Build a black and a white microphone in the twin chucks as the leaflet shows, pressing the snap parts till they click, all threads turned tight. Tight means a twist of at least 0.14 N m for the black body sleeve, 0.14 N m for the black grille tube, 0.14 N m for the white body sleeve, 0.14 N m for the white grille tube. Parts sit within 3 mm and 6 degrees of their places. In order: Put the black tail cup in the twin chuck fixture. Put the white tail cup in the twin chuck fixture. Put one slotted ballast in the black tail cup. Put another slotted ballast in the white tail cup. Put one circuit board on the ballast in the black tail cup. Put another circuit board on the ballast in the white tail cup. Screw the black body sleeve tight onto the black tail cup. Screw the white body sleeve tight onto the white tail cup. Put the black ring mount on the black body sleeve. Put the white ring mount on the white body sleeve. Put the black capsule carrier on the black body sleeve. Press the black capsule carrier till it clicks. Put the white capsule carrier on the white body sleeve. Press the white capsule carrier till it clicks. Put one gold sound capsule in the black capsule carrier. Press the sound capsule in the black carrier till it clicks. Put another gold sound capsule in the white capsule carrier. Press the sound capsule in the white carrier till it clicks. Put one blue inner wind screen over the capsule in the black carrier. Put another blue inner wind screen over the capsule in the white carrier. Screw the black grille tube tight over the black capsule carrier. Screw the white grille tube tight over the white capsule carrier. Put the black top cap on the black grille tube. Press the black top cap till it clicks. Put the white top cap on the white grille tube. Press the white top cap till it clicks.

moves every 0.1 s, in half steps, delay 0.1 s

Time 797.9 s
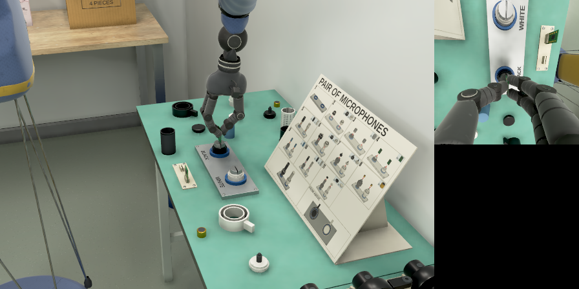C529 R502670587489599498403489477000t500492676i515510678m485511678e513534493

R498504502
R498504502
R496506501
R496508501m500474486
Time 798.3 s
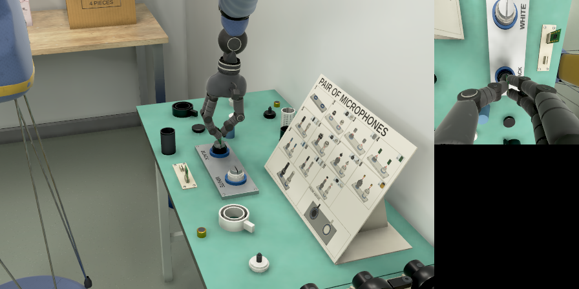C529 R502672587489599498403489477000t500492676i515510678m485511678e513535493

R498508502
R498508502
R498510500
R498514500
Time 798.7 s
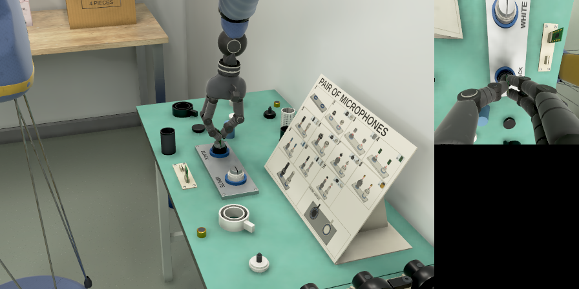C529 R502673587489599498403489477000t500492676i515510677m485511677e513536493

R498518500
Rt500531480m500476488
hold
hold
R496508499
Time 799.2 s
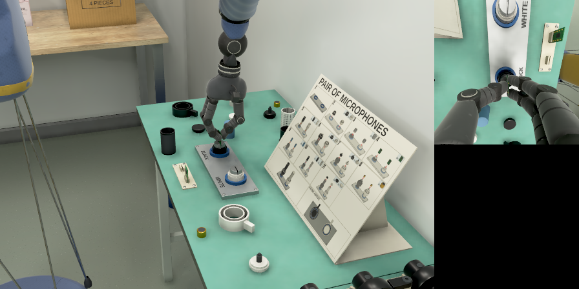C529 R503673587489599498403489477000t500493675i515510677m485512677e513537494

R496500499
R496500499
hold
hold
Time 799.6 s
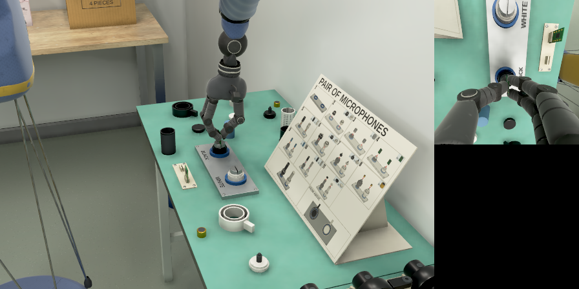C529 R502673587489599498403489477000t500493675i515510677m485512677e513536493

Rt500516492i500487495m500487495
Rt500501500i500499500m500499500
Rt500499500i500501500m500501500
Rt500498500i500503500m500502500
Rt500497499i500503499m500503499
Rt500489500i500508500m500508500
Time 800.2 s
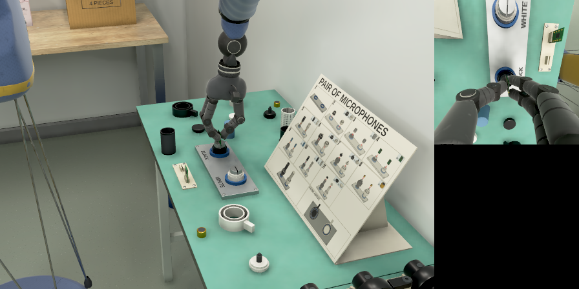C529 R502674587489599498403489477002t500490676i515513677m485514677e513537493

Rt500482500i500512500m500513500
Rt500486501i500509501m500509501
Rt500493501m500504501
Ri500502501
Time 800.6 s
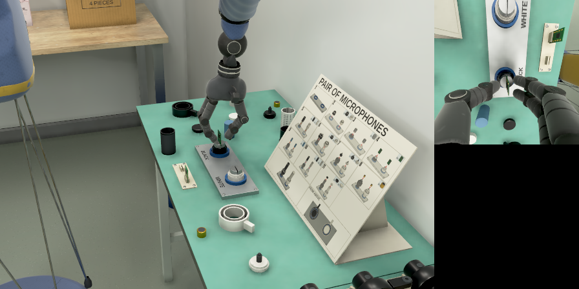C529 R502674587489599498403489477028t500474676i515523678m485525678e513537493

R498488502
R498474502i500501500
R494458497e496476487
R490444490e493464481
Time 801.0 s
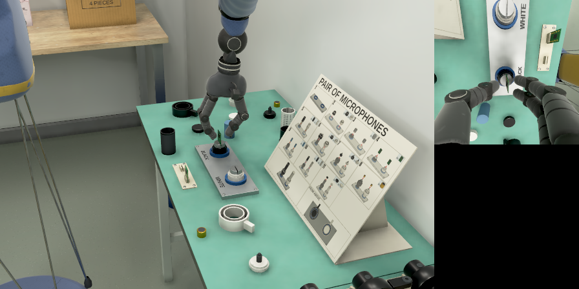C529 R502669587489599498403489477028t500474677i515524678m485524678e512534492

R479450470500498500500
R458474440
R445498419498498502500
R442512414498498502500e480510429
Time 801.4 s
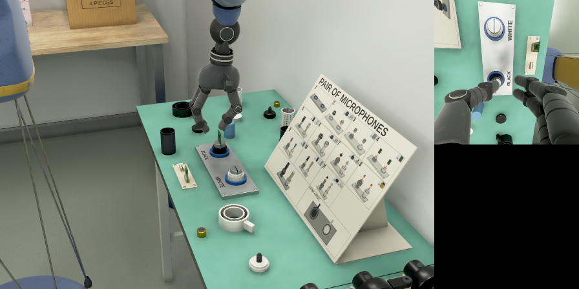C529 R494663575489599498404489476028t500474677i515525678m485524678e509530480

R443518421500496502500e478510429
R446522425
R453524435498498500500
R463526447498498502500
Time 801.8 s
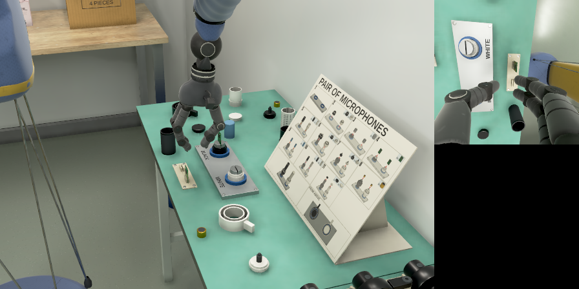C529 R483668559489599498404489474028t500474677i515525678m485524678e504533466

R474526465498498502500
R485526481498498500500
R491518494
R496506499
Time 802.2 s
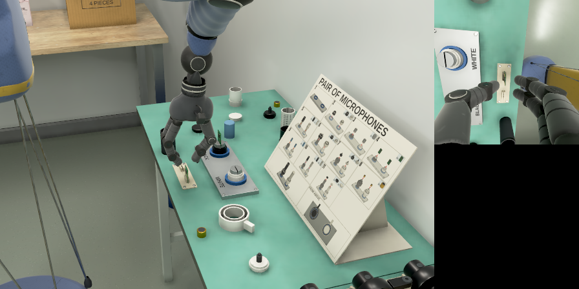C529 R480674553489599497405488473028t500474677i515525678m485524678e503537462

hold
hold
hold
R498512502t500505500i500495500m500494500
R498526502500498500500
